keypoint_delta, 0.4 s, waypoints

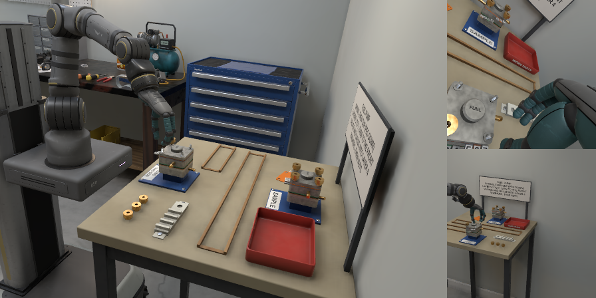R -123 291 721, 0 100 0, 70 0 -71, 28, tips 12 19 104, 17 59 105, 4 60 105. Base. Camera 420, 4 39 92, 100 -9 0

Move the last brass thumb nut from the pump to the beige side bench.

R516519564507500512496500491t500500500i500500500m500500500 B500500500
